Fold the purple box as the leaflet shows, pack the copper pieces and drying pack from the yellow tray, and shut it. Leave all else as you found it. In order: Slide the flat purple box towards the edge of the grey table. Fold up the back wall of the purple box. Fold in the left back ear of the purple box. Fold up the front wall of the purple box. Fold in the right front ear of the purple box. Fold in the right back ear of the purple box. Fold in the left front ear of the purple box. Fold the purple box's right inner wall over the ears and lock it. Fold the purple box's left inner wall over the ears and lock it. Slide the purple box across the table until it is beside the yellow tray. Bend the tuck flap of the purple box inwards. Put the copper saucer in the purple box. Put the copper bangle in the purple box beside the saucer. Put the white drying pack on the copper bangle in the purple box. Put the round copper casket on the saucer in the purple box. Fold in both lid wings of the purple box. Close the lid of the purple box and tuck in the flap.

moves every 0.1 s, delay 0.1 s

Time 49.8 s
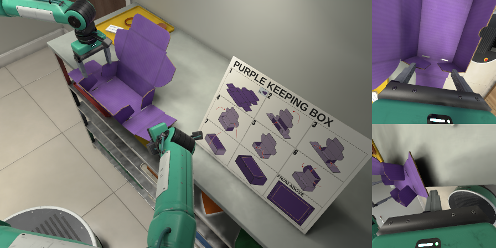C553 R476701384462574556538567437000e491627267 L420686454501600501431501428095e330633474

R527496532506503499500
R514485524510502501500
R501476518515501503500
R491470516517502502500
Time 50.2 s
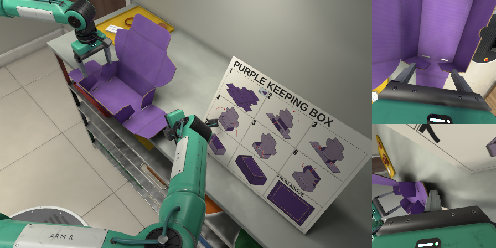C553 R486699396464570562536571440000e492631275 L420687454501600501431501428095e329633474

R484469518517503500500
R476474524512502495500e501503504
R471483528505501490500
R468491531499502488500
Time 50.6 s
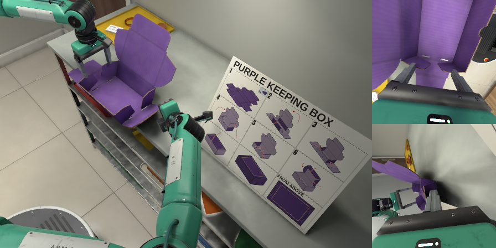C553 R482687403465553577534584458000e492635272 L420687454501600501431501428095e329633474

R471498529496503489500
R482500518496503493500
R494500506498501497500
hold
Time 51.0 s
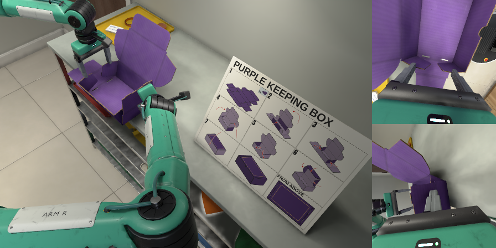C553 R470684416477559577546577455000e491618287 L420687454501600501431501428095e330633474

hold
hold
hold
R499500501500500500540 L498513498499500501460
R499500501500500500540 L497515498499500502460
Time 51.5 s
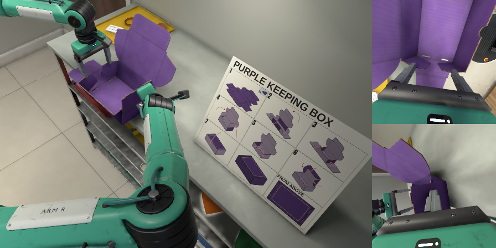C553 R470684416477559577546576455000e491617287 L420687454501600501431501428095e329633474

R499500500500500500540 L496516497498500502462
R498499502500500499523
R489498510498501497500e493473524 L499510498
R479498519495502494500e481444549
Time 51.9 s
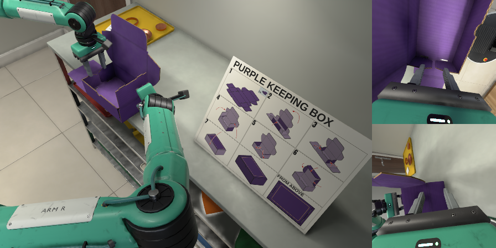C553 R470684416477560577547576455050e491617288 L420689454500600500431500427049e329634474

R478504521491501489500e464425568
R482511518486500485500e450427576
R489515511483500483500e451448567
R494515506482501483500e461471551
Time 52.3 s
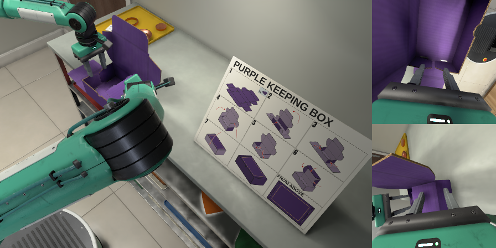C553 R462686423488571569556563446050e477589313 L420688453500600500431500428049e330634474

R496517503482501483500e471488541
R497519503483500482500e480501536
R498519503483500482500e487510533
R498519502484501482500e491516531
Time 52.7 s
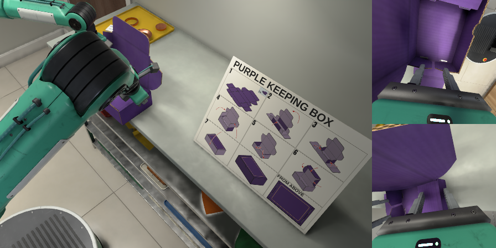C553 R461692424510587549568530433051e463580330 L420689453500600500431500428049e330634474

R499517500484501483497e494519529
R501514499484500484500e496520525
R501509499490500491500e499516516
hold
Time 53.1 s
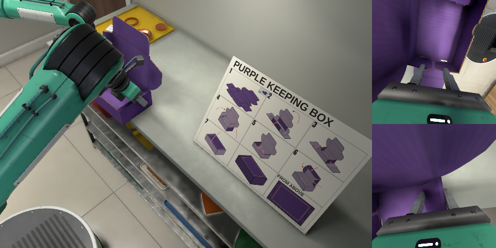C553 R461697424531590530571499429048e459585342 L420689453500600500431500428049e330634474

R499502501500500500500
hold
hold
hold
R501503499498500499493e502505502
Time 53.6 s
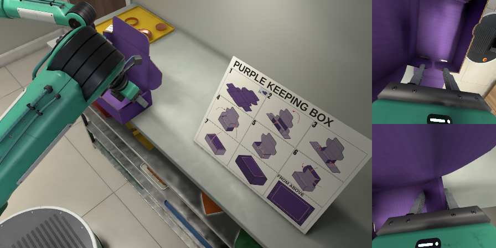C553 R461698424536590525571491430049e459587343 L420689454500600500431500428049e330634474

R502503497497500497500e504508502
R502503497498499497493
R503504497499500497500e507509499
R502504497500500498493e509510498
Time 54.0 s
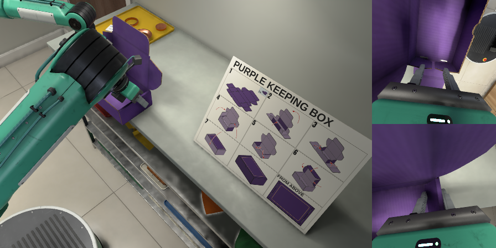C553 R463698423539589523571487431038e460588343 L420689454500600500431500428049e330634474

R502503497501500499500e509509496
R502502497502500499493e508509496
R503502497502500499500e510510494 L498509500500500501500
R503502497504501500493e515514490
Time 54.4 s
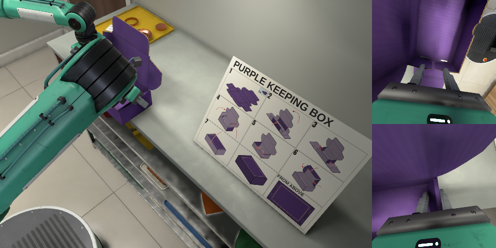C553 R463699422539588526571489431029e464591340 L420689454500600500431500428049e329634474

R504502497507501501500e521518484
R504502498508501502493e520518483 L498509499
R504501498507501502500e517516485
R504501498504500501493e512514490
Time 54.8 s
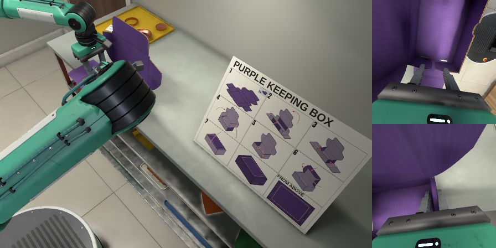C553 R464699422536586535571499430018e472596333 L420689454500600500431500428049e329634474

R504501499502500500500e509511493
R503501499500501499495e504507498
hold
R502501499500500500497
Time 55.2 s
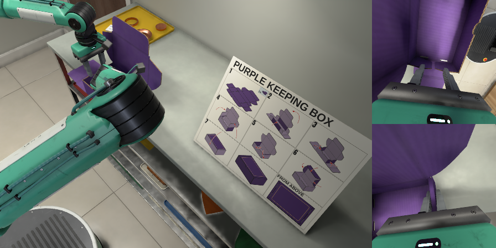C553 R464698422535586538571502430012e476600330 L420689454500600500431500428049e329634474

R502501499500500500500
hold
R502502499500500499500
R503509500502500496500e505514502 L499509498
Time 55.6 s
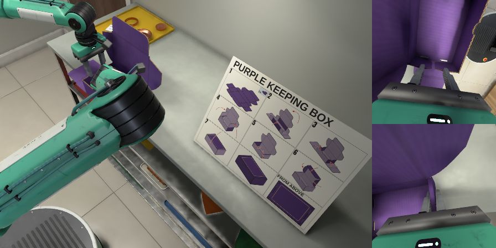C553 R464699422535586538571502430010e476601329 L420689454500600500431500428049e329634474

R504516501504501494500e509526502 L500509497
R504520501504501494497e507526504 L501509496
R503518502503500495500 L502509496
R502516501503500497500 L502509496
